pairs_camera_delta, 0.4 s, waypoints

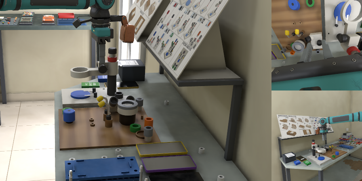R -129 -116 1501, -1 95 32, -30 -31 90, 30. Camera 637, 4 -94 -35

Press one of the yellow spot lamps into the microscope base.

position x=+22 y=+91 z=-43 rotation rx=-6.5 ry=-45.1 rz=-5.5 grip=-3
